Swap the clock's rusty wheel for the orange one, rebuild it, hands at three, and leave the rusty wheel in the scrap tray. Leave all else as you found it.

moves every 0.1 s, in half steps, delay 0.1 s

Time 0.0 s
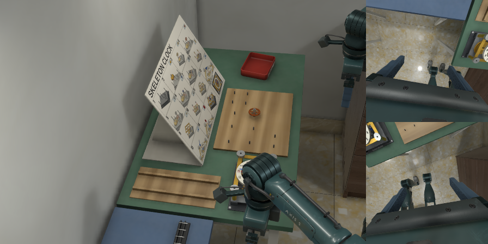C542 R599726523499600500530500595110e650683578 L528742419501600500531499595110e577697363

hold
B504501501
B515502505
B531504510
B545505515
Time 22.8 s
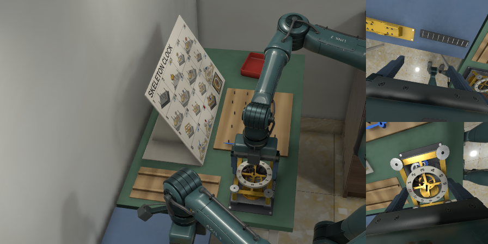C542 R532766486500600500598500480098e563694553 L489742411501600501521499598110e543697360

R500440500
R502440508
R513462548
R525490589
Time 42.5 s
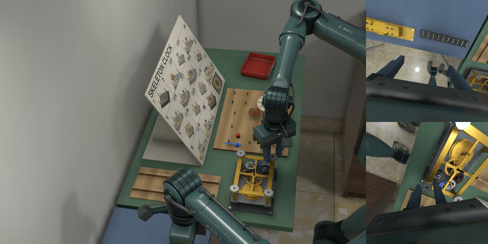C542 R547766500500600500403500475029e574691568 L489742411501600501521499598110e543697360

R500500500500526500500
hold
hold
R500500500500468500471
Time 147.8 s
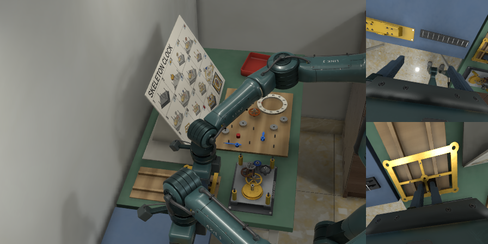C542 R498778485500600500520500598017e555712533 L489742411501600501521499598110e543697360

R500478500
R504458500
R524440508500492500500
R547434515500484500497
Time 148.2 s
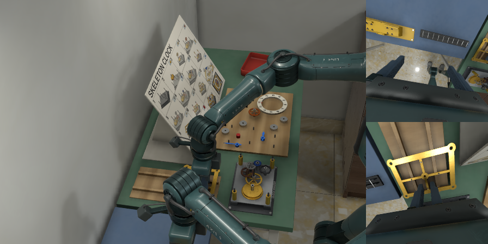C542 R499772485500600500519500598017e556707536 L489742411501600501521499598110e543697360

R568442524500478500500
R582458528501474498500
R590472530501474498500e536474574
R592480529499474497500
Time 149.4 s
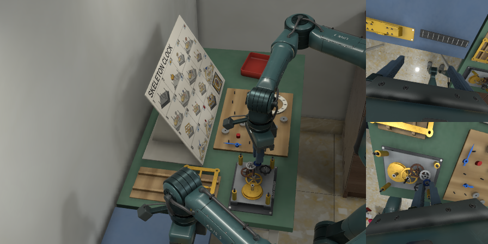C542 R536765499500600500477500597014e570702566 L489742411501600501521499598110e543697360

hold
hold
R500506500
R499512502
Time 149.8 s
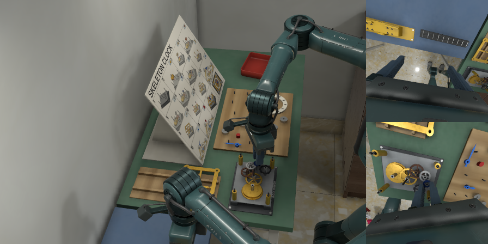C542 R536766499500600500477500597014e570703566 L489742411501600501521499598110e543697360

R499514502
R500510500
hold
hold
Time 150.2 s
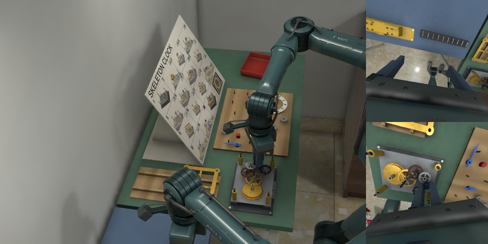C542 R536768499500600500477500597014e570704566 L489742411501600501521499598110e543697360

R500500500500502500486
hold
hold
hold
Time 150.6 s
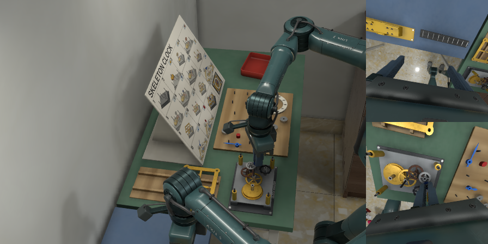C542 R536768499500600500478500598007e570704566 L489742411501600501521499598110e543697360

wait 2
R500482500
R500460500
R500436500
R500426504
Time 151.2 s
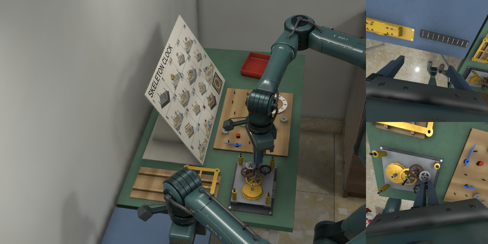C542 R536763499500600500478500598007e571701566 L489742411501600501521499598110e543697360

R499440525
R496466547
R495492565
R493510576e543502541
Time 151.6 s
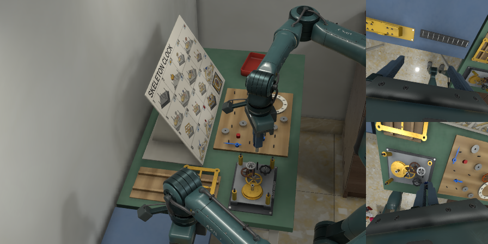C542 R535752506500600500478500597007e576697571 L489742411501600501521499598110e543697360

R493522583e546506540
R494526586
R496536575
R496542559
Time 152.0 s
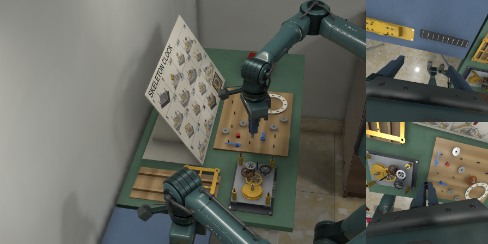C542 R534756521500600500478500597007e583699578 L489742411501600501521499598110e543697360

R496540533
R498532511
R502518501501500498500
R500506500
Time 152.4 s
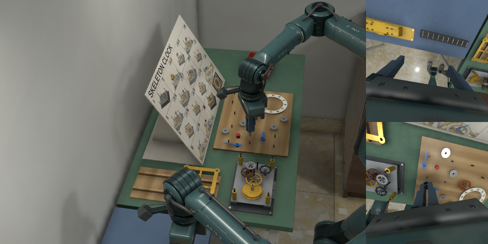C542 R533765529500600500478500597007e587703581 L489742411501600501521499598110e543697360

hold
hold
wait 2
R500502500
R500506500
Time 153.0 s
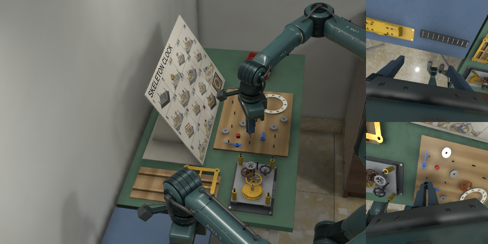C542 R533765529501600500478500597007e587703581 L489742411501600501521499598110e543697360

R500508500
R500510500
R500510500
R500510500
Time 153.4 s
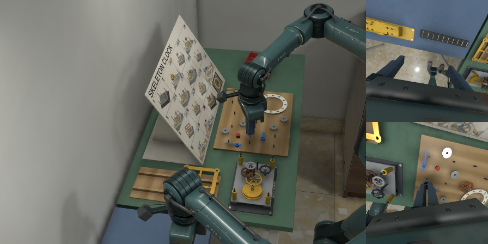C542 R533767529500600500478500597007e587704581 L489742411501600501521499598110e543697360

R500510500
R500510500
R500510500499500502500
R500510500
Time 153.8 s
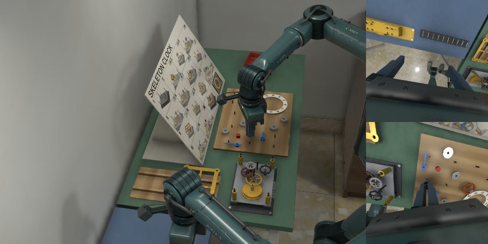C542 R533769529500600500478500597007e587705581 L489742411501600501521499598110e543697360

R500510500
R500510500
R500510500
R500510500
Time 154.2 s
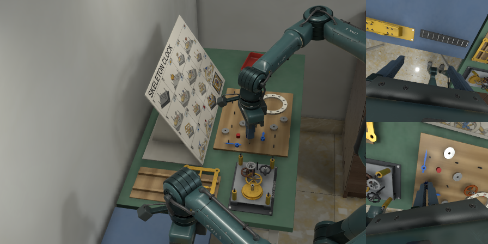C542 R533771529500600500478500597007e587705581 L489742411501600501521499598110e543697360

R501508498
hold
R500502500
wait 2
R500500500500500500510
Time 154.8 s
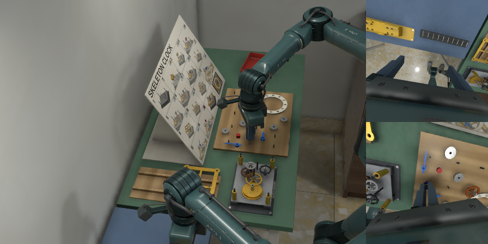C542 R533772529500600500478500597007e587706581 L489742411501600501521499598110e543697360

R500500500500500500508
hold
hold
R501490498
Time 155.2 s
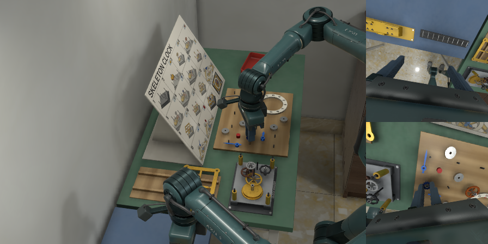C542 R533772529500600500478500597015e587706581 L489742411501600501521499598110e543697360

R500470496
R497456479500494500500
R496454453500486500500
R492460429500480500500e456478468 Le500502500
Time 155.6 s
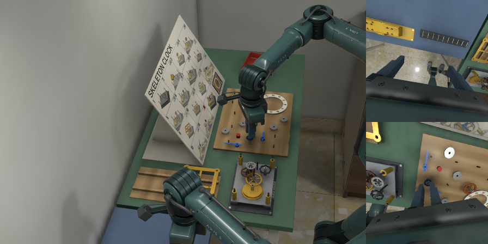C542 R533767527500600500476500597015e586704580 L489742411501600501521499598110e543697360

R494468416500474500500e448482458
R492476415500472500500e447484453
R494482419500470500500
R494496430500472500500
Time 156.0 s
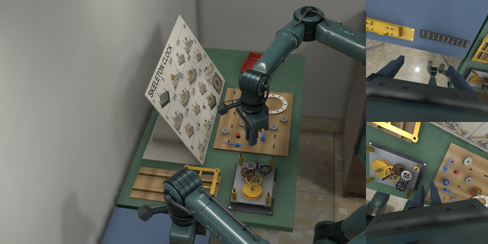C542 R532760509500600500457500590015e574700569 L489742411501600501521499598110e543697360

R495516440500478500500
R495530459498488499500
R497534482498494499500
R500528496500498500500
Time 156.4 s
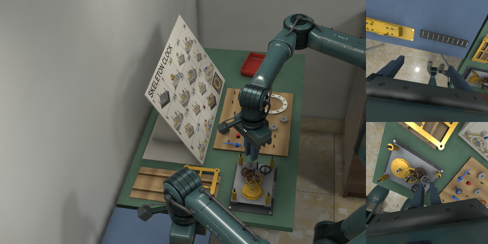C542 R531763498500600500445500584015e568702563 L489742411501600501521499598110e543697360

hold
hold
hold
R501508503
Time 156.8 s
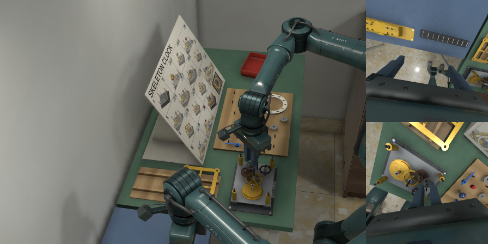C542 R531766497500600500445500583015e568703563 L489742411501600501521499598110e543697360

R501516503
R499518502
R500512500
R500506500
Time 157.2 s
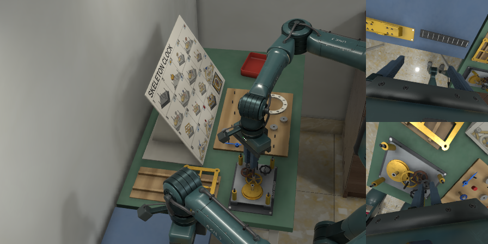C542 R531769498500600500445500583015e568704563 L489742411501600501521499598110e543697360

hold
hold
R500500500500500500485
hold
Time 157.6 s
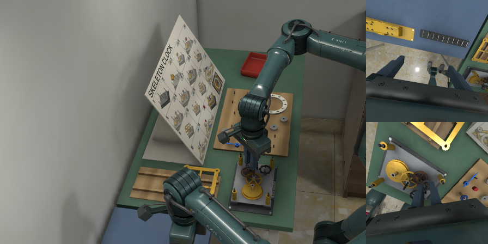C542 R531769498500600500445500583012e568705563 L489742411501600501521499598110e543697360

hold
hold
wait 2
R500480500
R500456500
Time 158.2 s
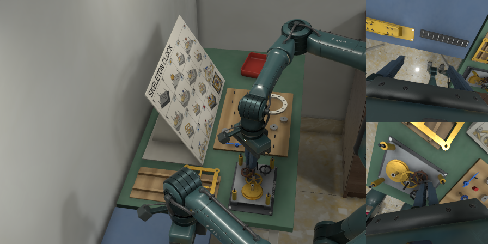C542 R531769498500600500445500583007e568705563 L489742411501600501521499598110e543697360

R500434500
R502424504
R517440522500500500500
R535468546
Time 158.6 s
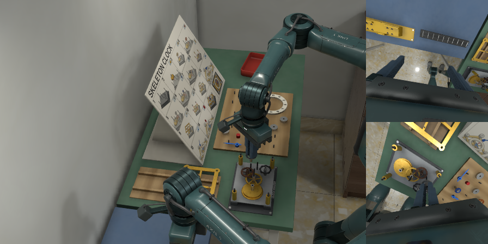C542 R531757498500600500445500583007e569699564 L489742411501600501521499598110e543697360

R547496560
R553512566
R554522569e569508560
R555526570e574510556
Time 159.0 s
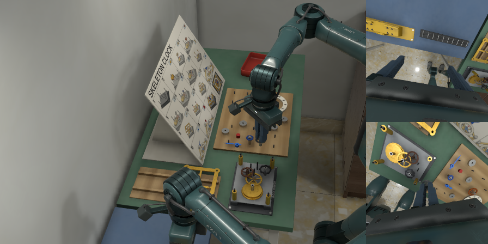C542 R540754510499600500445500583007e579698575 L489742411501600501521499598110e543697360

R549534561e568514545
R539544548e558518536
R522542528
R510534511
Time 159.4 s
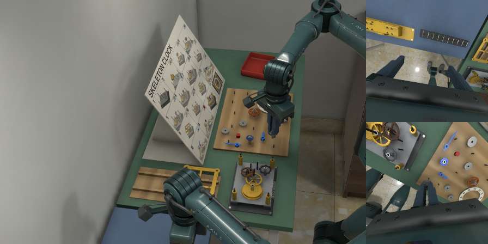C542 R551762524500600500445500583007e595702585 L489742411501600501521499598110e543697360

R502520501
hold
hold
hold
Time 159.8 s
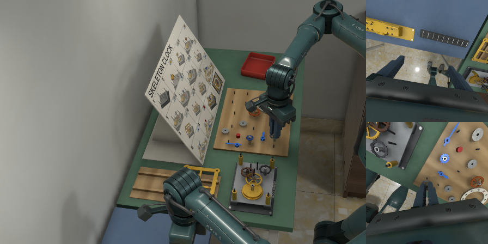C542 R551766524500600500445500583007e595703585 L489742411501600501521499598110e543697360

hold
R500502500
R500504500
R500508500
R500510500
R500512500
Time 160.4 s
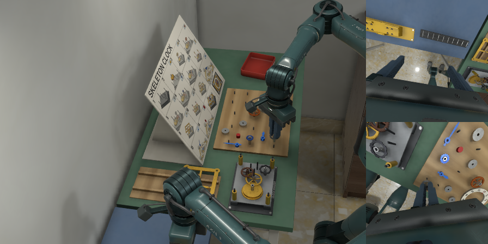C542 R551767524500600500445500583007e595704585 L489742411501600501521499598110e543697360

R500512500
R500512500
R498512499
R498510499
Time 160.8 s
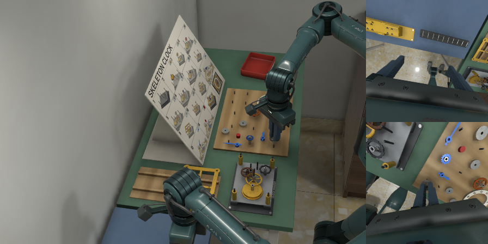C542 R551769524500600500445500583007e595705585 L489742411501600501521499598110e543697360

R500510500
R501512503
R499512502
R500512500
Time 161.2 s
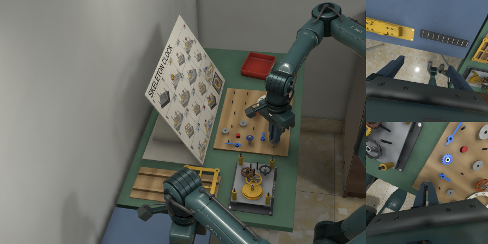C542 R551772524500600500445500583007e594706585 L489742411501600501521499598110e543697360

R500508500
R500504500
hold
hold
R500500500500500500510
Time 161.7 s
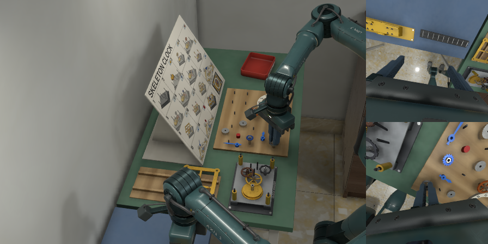C542 R551773524500600500445500583007e594706585 L489742411501600501521499598110e543697360

R500500500500500500507
hold
hold
R498488499
